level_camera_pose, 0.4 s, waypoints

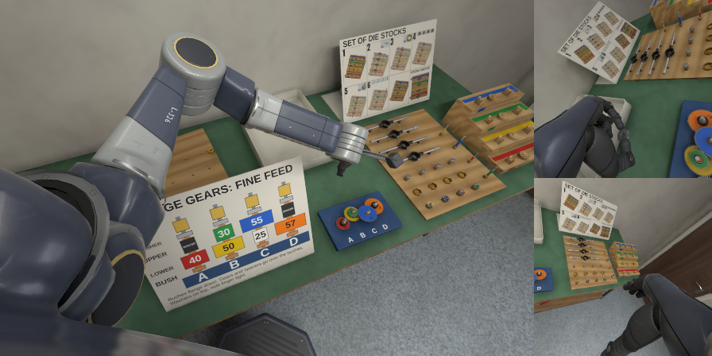R 526 288 133, 0 100 0, 40 0 92, 96, tips 15 -12 123, 21 106 124, 4 106 125, -13 107 122, -28 104 102. L 208 581 434, 0 100 0, -38 0 -93, 8, tips 18 -30 107, 18 -62 108, 7 -45 63, -10 -43 57, -22 -42 51. Base. Head 24 56. Camera 739, 0 83 56, 100 0 0
R631572283500600500540500592096t500500500i500500500m500500500r500500500l500500500 L552645359500600500462500407008t500500500i500500500m500500500r500500500l500500500 B500500500 E500500

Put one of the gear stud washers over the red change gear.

L555661333500600500485500401000t500497498i501506497
